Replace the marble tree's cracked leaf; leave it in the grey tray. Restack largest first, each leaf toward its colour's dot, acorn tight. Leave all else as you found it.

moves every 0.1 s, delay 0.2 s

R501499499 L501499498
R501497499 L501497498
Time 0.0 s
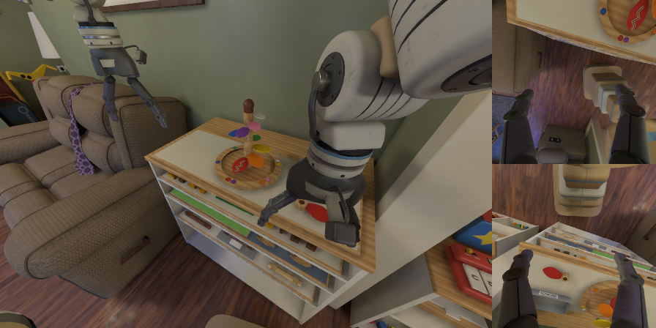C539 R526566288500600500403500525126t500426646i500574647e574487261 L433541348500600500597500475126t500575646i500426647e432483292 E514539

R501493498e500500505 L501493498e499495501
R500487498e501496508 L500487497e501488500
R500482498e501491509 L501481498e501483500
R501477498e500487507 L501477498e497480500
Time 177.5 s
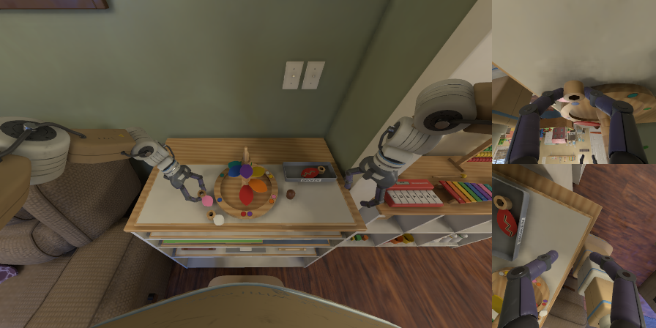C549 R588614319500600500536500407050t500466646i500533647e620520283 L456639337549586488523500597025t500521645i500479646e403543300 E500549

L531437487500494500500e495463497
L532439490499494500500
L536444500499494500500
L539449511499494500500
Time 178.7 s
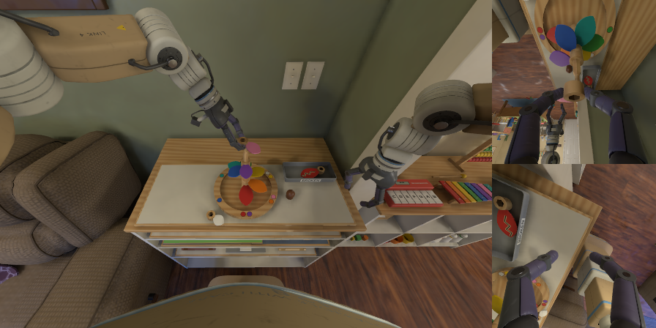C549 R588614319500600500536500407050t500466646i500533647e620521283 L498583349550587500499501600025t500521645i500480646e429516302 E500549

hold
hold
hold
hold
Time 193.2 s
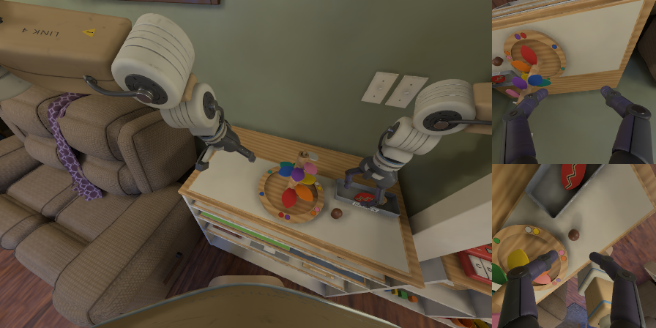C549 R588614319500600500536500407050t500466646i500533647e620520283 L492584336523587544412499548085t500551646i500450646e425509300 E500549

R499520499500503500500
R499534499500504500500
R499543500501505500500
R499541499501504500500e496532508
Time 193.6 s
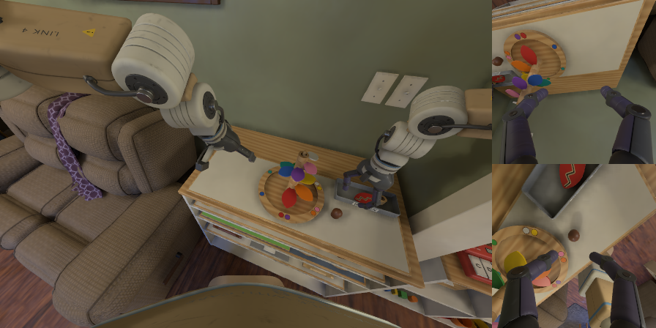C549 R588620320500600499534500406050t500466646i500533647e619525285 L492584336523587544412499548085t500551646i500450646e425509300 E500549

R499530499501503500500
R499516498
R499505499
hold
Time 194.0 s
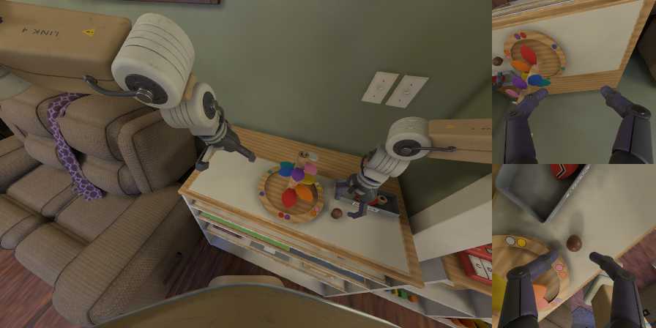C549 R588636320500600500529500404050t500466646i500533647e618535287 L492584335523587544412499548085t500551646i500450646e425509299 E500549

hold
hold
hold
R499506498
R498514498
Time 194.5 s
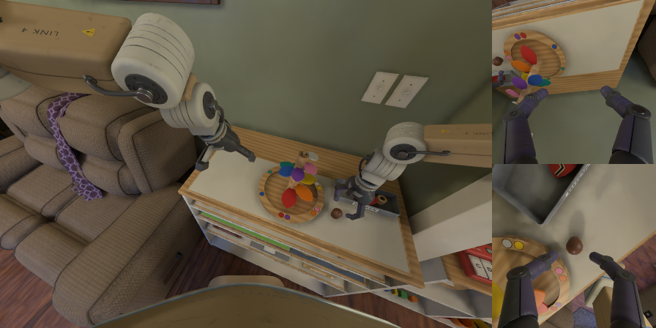C549 R588637320500600500529500404050t500466646i500533647e618535287 L492584336523587544412499548085t500551646i500450646e425509300 E500549

R498520498
R499522498t500506500i500494500
R499517499t500512500i500488500
R499508499t500512500i500488500
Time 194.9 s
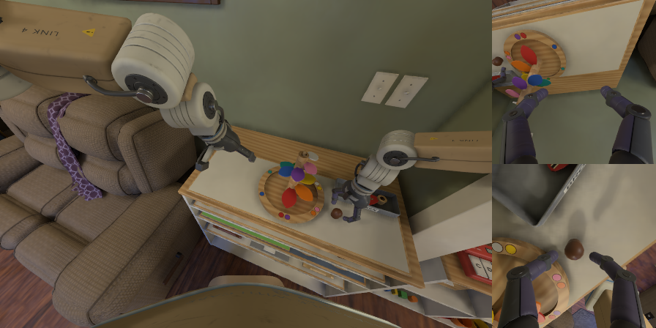C549 R588645319500600500529500404048t500468646i500532647e617540289 L492584336523587544412499548085t500551646i500450646e425509300 E500549

R499502498t500512500i500488500
Rt500503499i500493498
Rt500509496i500484494
Rt500515493i500475489
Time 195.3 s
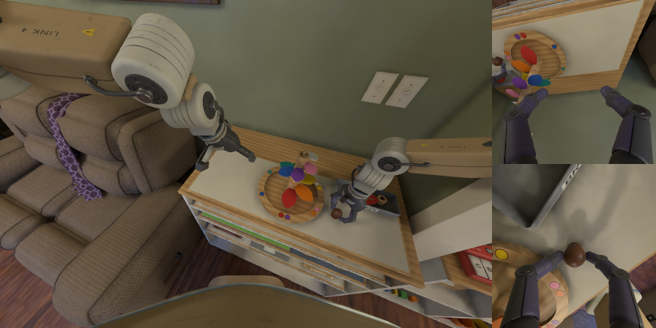C549 R588648319500600500529500404032t500476647i500524647e616542289 L492584336523587544412499548085t500551646i500450646e425509300 E500549

R499497499 L500501498
R499490500t500518494i500476491 L503509497500503500500
R498480500500497500500 L509520496500508500500
R493465502500488500500 L516536494500513499500
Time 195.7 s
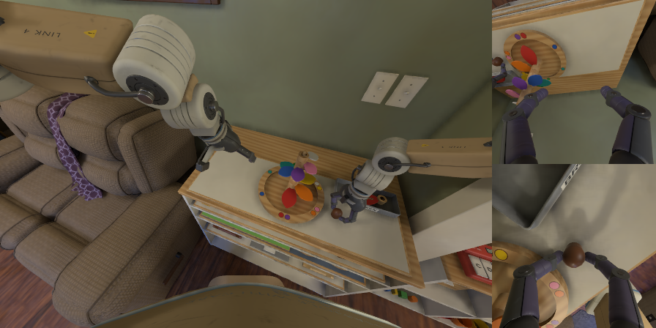C549 R588646319500600500529500404030t500476646i500523646e616541289 L493585335524587543413499550085t500551646i500450646e425510300 E500549

R489451506500477499500 L522550492500517499500
R483441509500466499500 L526558491500520499500
R479436511499458500500 L527559491501520499500e513543507
R478434512499454500500 L527560490501520499500
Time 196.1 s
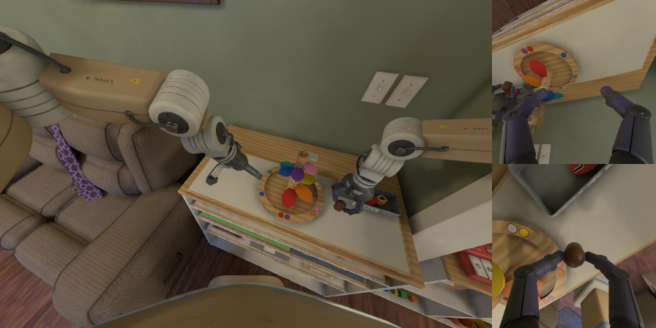C549 R584628322500600501556501417030t500477646i500523646e616530289 L502605333533587536427500568085t500551646i500450646e428525304 E500549

R478436512499453499500 L527557491501520499500
R473439515499452499500 L526553495500517499500
R466445519499453500500 L524546500500512499500
R458454525499453500500 L519535503501506499500
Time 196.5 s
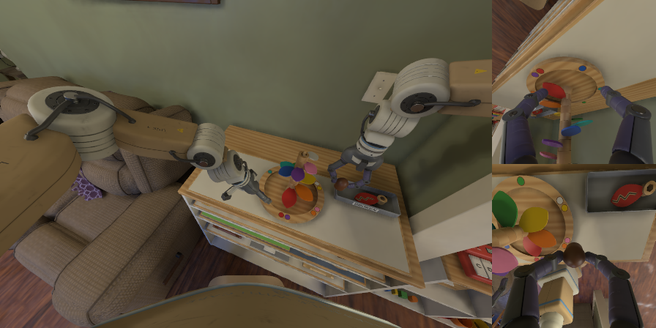C549 R575602328501600500596500472030t500477646i500523646e608513290 L515630330542587525448500586085t500551646i500450646e436543305 E500549

R453461528500454500500 L514523504
R452468528500456500500 L507513503
R457476525500461500500 L502505501
R469487518501472500500
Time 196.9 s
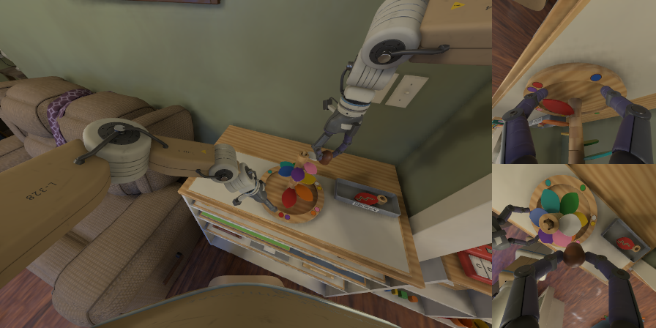C549 R556585340501600499593500537030t500477646i500523646e585503295 L521642331544587523453500588085t500551646i500450646e444552302 E500549

R483497509501484500500
R494502503
R499503500500498501500
hold
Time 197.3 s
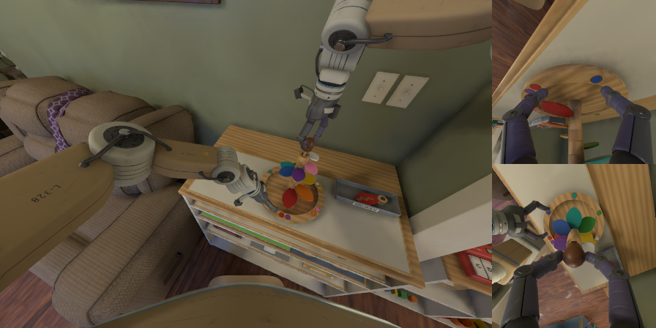C549 R548582345501600500578499562030t500477646i500523646e573502296 L522642331544586524453500588085t500551646i500450646e445553302 E500549

hold
hold
hold
hold
R499500497t500519493i500472489 L500500498
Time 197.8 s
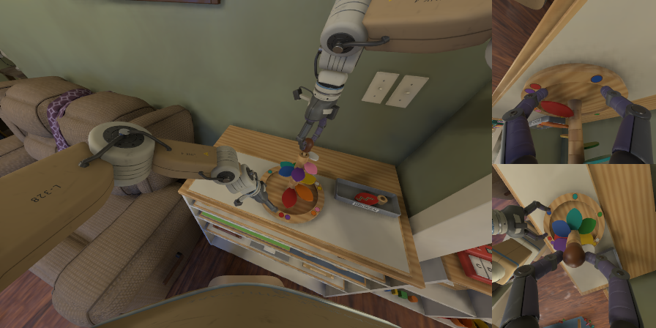C549 R548583346500600500578500562030t500477646i500523646e573502296 L522642331544586524453500588085t500551646i500450646e445552302 E500549

R500502496500501500500t500520493i500471488 L500503498500501500500
R500503496500507500500 L500506498
R500503497500514500500 L499507498
R500503498500523499500 L499506498
R499503498500529500500 L499504498
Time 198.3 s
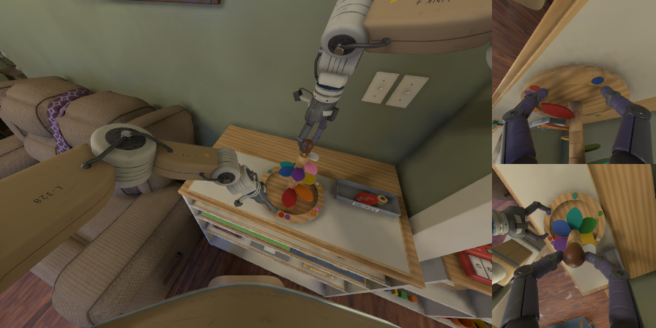C549 R548584345500600500582500557029t500477646i500523646e574504297 L522644331544586523454500589085t500551646i500450646e445554302 E500549

R499503498501529500500e498502502
R499503498501525500500
R499501498500515500500 Li500499501
hold
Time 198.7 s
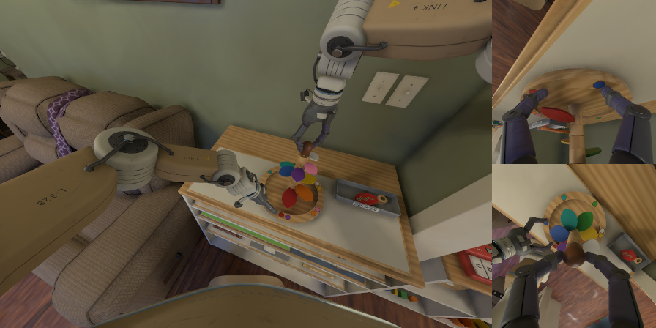C549 R548586345500600500598500521029t500477646i500523646e575505297 L522646331545586523454501589084t500551646i500450646e445555302 E500549

Lt500500501
hold
R499499498500501500500
R499499498500509500500
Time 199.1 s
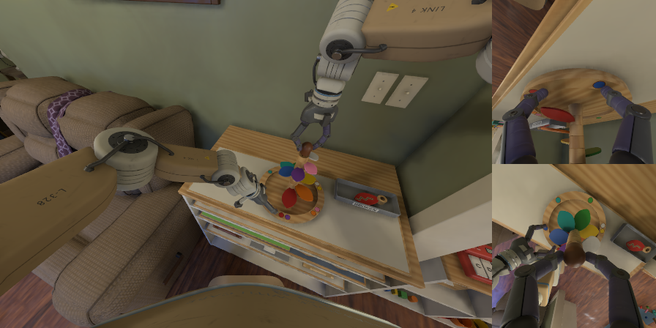C549 R548586345500600500599500512029t500477646i500523647e575505298 L522645331545586523454500589084t500551646i500450646e445555302 E500549

R499499498500519500500
R499499498500534500500e497502501 Li500498501
R499500498500548500500e497500500
R499500498500554500500e497501501
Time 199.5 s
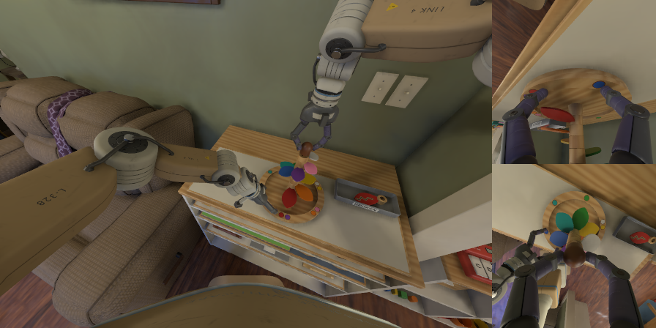C549 R548586345500600500599500484029t500477646i500523647e575506298 L522645331545586523454500589084t500551646i500450647e445555302 E500549

R499499498500556500500e497502502
R499499498500555500500e497503502 Lt500500499
R499500498500556500500e497502501 Li500498500
R499500498500556500500e497502501
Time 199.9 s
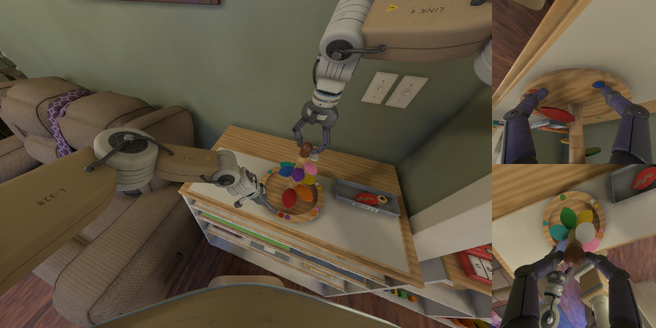C549 R548587345500600500557500418029t500477646i500523647e575506298 L522646331545586523454501589084t500551646i500450647e445555302 E500549

R499499498500555500500e497502501 Lt500501500
R499499498500555500500e497502501
R499499498500556500500e496502501
R499500498500555500500e496501501
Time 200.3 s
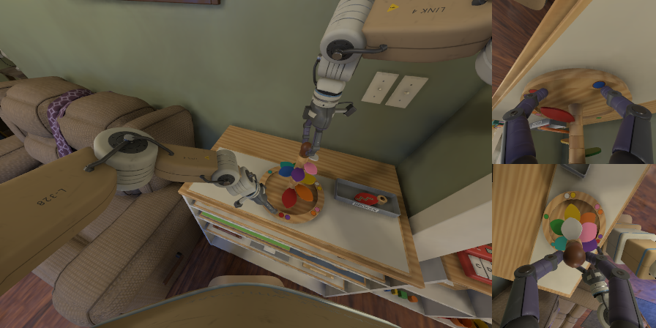C549 R548587345500600500478500402029t500477646i500523647e575506298 L522645331545586523454501589085t500551646i500450647e445555302 E500549

R499500498500554500500
R499499498500555500500e497503502
R499499498500556500500e496502501 Li500497500
R499500498500556500500e496501501
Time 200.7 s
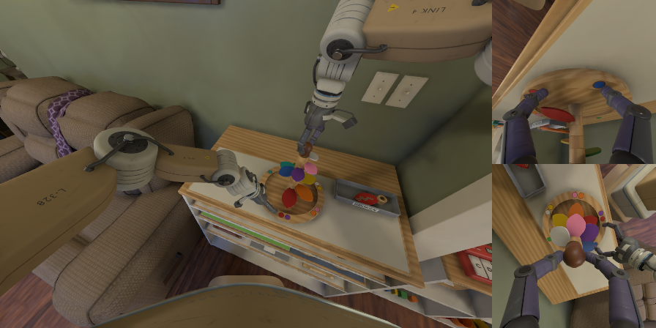C549 R548587345500600500415500448029t500477646i500523647e575506298 L522645331545586523454501589085t500551646i500450647e445555302 E500549

R499500498500555500500 Lt500500501
R499499498500556500500e496502502
R499499498500555500500e496500500
R499500498500556500500e496500500
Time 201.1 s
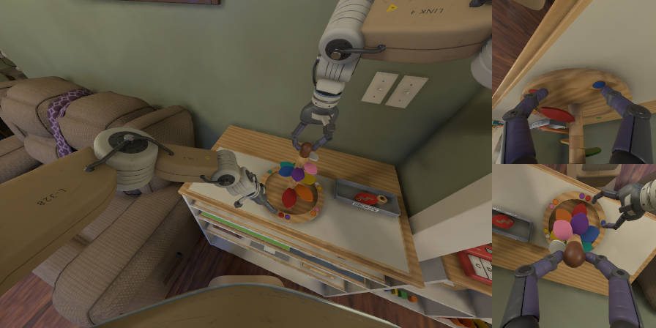C549 R548587345500600500404500527029t500477646i500523647e575506298 L522646331545586523454500589085t500551646i500450646e445555302 E500549

R499500498500556500500
R499499499501555500500e498502501
R499499499501555500500e498502501
R499500498500556500500e498502501
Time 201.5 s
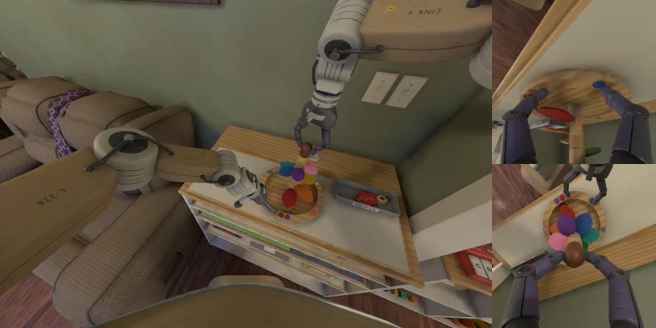C549 R548587345501600500453500588029t500477646i500523647e575506298 L522645332545586523453500588085t500551646i500450646e445555302 E500549

R499500499500554501500t500515495i500477492 Lt500501500
R499499499500542500500t500505499i500492498 Li500497501
R499499498501527500500t500499500i500501500
R499500498501505500500t500497500i500503500
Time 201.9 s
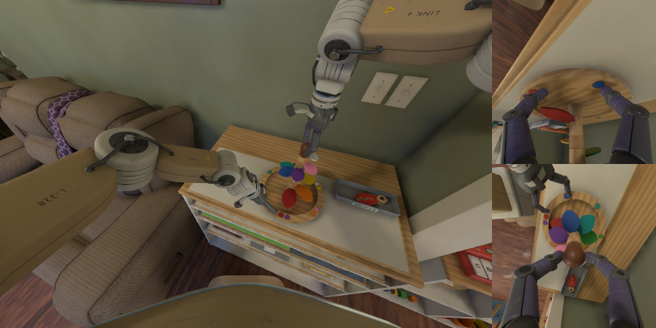C549 R548587345500600500525500597030t500476646i500523647e575508299 L522646332545586523453500588085t500551646i500450646e445555302 E500549

R500499498500485500500t500495500i500505500 Lt500501499
R500498498500465500500t500495500i500505500 Li500497500
R499498499500451500500i500503500e493491496
R500499498500444500500t500499500
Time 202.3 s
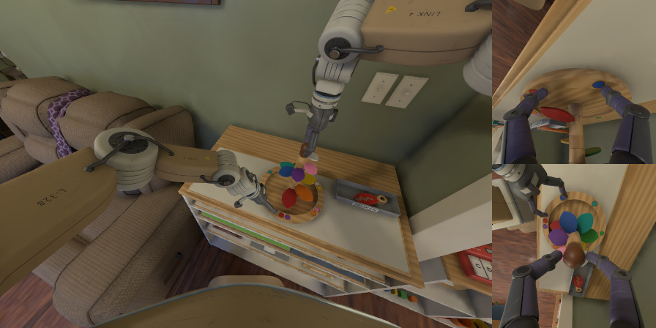C549 R548587345500600500509500600040t500472646i500528647e576507299 L522646331545586523454501589085t500551646i500449647e445555302 E500549

R500498498500442500500
R500498498500443500500
R500499498500443500500e496500500
R500499498500442500500e498503502 Lt500499501
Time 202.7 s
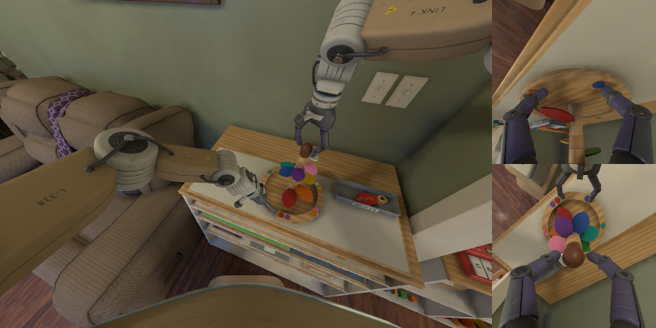C549 R548587345500600500432500574042t500470646i500529647e574503297 L522646331545586523454501589086t500552645i500450647e445555302 E500549

R500499498500441500500
R500498498500443500500e496501501
R499498498500442500500e497504502
R500499499500442500500e497504502
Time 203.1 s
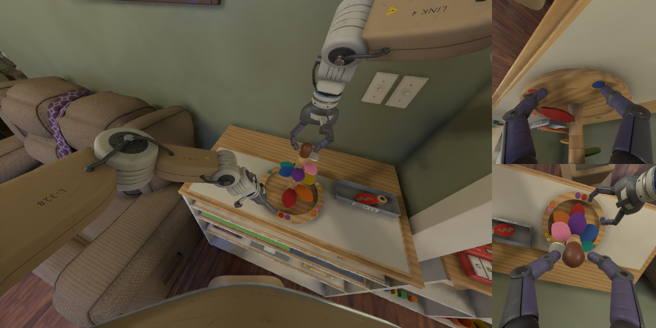C549 R548587345500600500401500487042t500470646i500529647e574502296 L522646332545586523453500588086t500551646i500449647e445555302 E500549

R500499499500443500500e497502501
R500498498500442500500e497502501
R500498498501442500500e498502502 L500502498
R500499498501441500500
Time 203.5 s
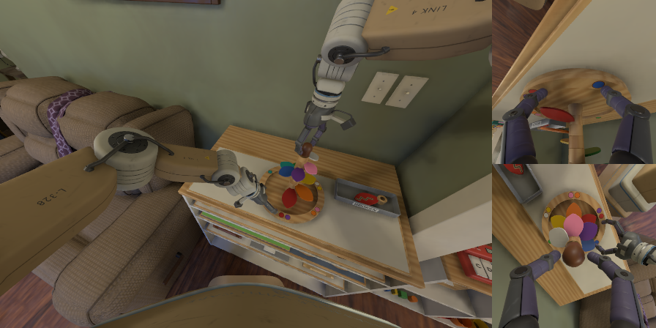C549 R548587345500600500435500424042t500470646i500529647e574503297 L522645332545586523453500588086t500551646i500449647e445555302 E500549

R500499498500442499500e496501501
R500498499500442499500e496504502
R499499499500442500500e497504502
R500499498500442500500 Lt500499500
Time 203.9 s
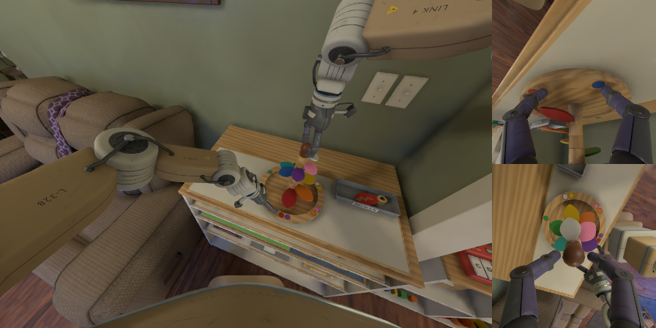C549 R548587345500600500515500401042t500470646i500529647e574503297 L522646332545586523453500589086t500551646i500449647e445555302 E500549

R500498498500443500500e497501501 Li500498500
R500498498500442500500e497503502
R500499498500443500500e498504502
R500499498500441500500e497502501
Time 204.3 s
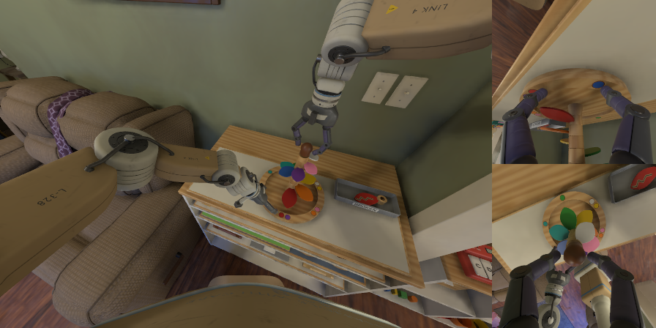C549 R548587345500600500584500446042t500470646i500529647e574503296 L522646332545586523453500589086t500551646i500449646e445555302 E500549

R500499498500441500500e496502502
R500498498500442500500
R499498498500445500500t500506500i500494500e495498499
R500498498500458500500 Li500499500
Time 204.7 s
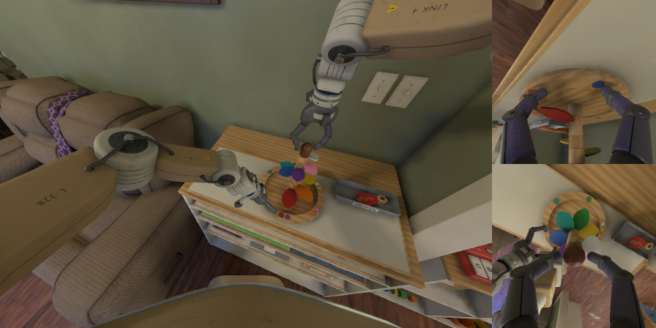C549 R548586345500600500596500528042t500470646i500529647e574502296 L522645332545586523453500588086t500551646i500449646e445555302 E500549

R500499499500472500500t500506500i500494500
R500499499500485500500t500501499i500498499
Rt500508497i500488496 Lt500499500
Rt500516494i500477491
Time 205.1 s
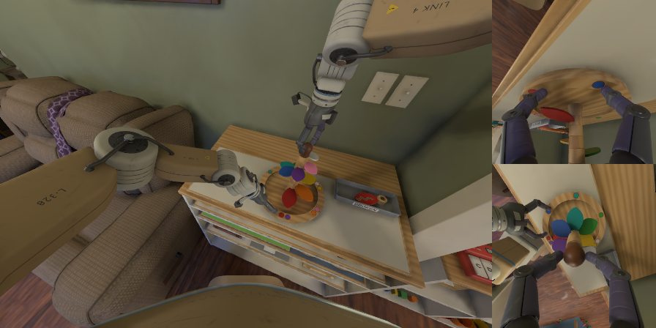C549 R548586345500600500574500568033t500475646i500525647e573500295 L522645332545586523453500588086t500551646i500449646e445555302 E500549

Rt500520492i500471488 Li500499501
R500498498500502500500t500519493
R500498498500509500500t500519493
R500498498500519500500 Li500500501
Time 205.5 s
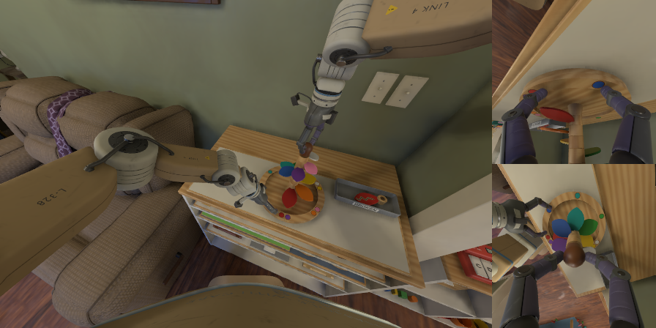C549 R548586345500600500574500567030t500477645i500523646e573500295 L522645331545586523453500588086t500551646i500449646e445555302 E500549

R500498498500535500500
R500498498500549500500
R500498498501556500500
R500499498500556500500
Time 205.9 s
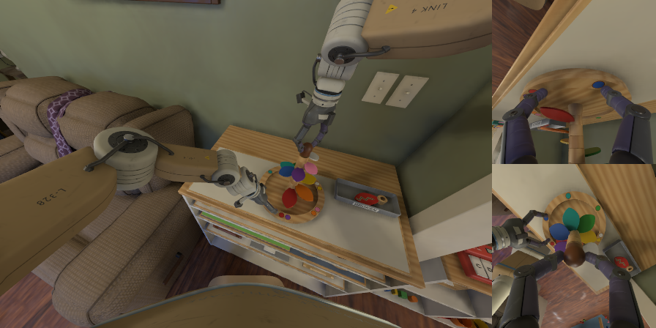C549 R548586345500600500597500525030t500477645i500524646e574503296 L522645331545586523454501589085t500551646i500449647e445555302 E500549

R500499498500555500500e498508504
R499498497500555500500e497503502
R499498497500557500500e497501501
R499499497500557500500
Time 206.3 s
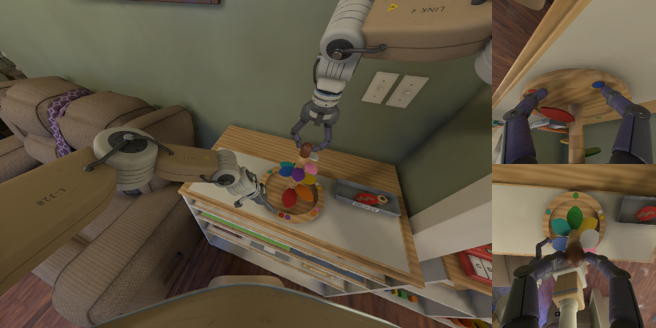C549 R548586345500600500585500447030t500477645i500524646e575506298 L522645331545586523454501589085t500551646i500449647e445555302 E500549

R499498498500557500500e497502501
R499498498500556500500e496499500
R498498498500557500500e496500500
R498499498500556500500e496502501
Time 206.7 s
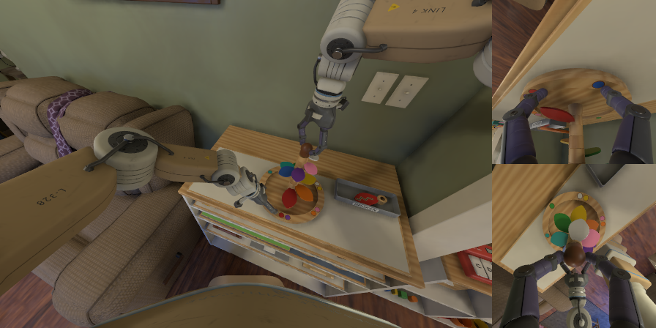C549 R548587345500600500517500402030t500477645i500524646e575506298 L522646331545586523454501589085t500551646i500449647e445555302 E500549

R498499498500557500500e496502501
R498498498500556500500e496501501
R498498498500556500500e497502501 Li500500499
R498499498500556500500e497502501 Li500500499
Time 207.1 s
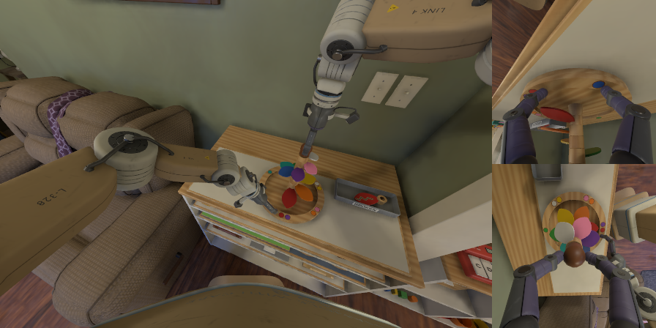C549 R548587345500600500439500421030t500477645i500523646e575506298 L522646331545586523454501589085t500551646i500449647e445555302 E500549

R498499499500556500500e496501500
R498498499500556500500e496502501 Li500500501
R498498499501557500500e497502501
R499499499501557500500e497502502
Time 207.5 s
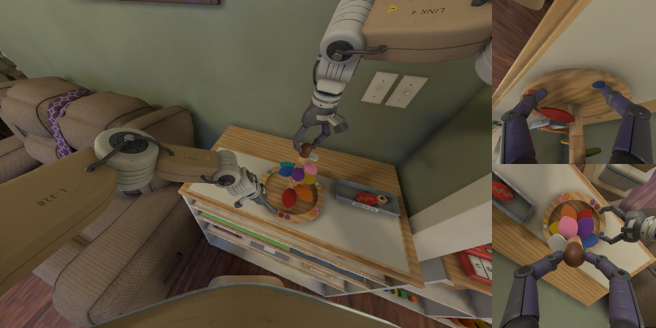C549 R548587345500600500400500490030t500477645i500523646e575506298 L522646332545586523453500588085t500551646i500449646e445555302 E500549

R499498499500557500500e496501501
R499498499500556500500e495501501 Li500500501
R499499499500557500500e496501501
R499498499501556500500e497502501
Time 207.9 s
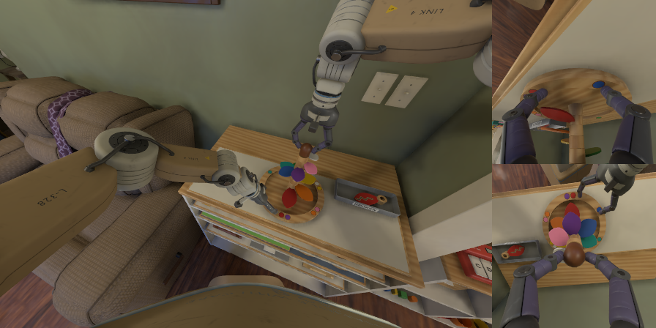C549 R548587345500600500426500568030t500477645i500523646e575506298 L522646332545586523454501589085t500551646i500449646e445555302 E500549

R500498499501557500500e498502501
R500498499500553500500t500515495i500479492
R500498499500543500500t500505499i500492498
R500498498501526500500t500499500i500501500e499503502
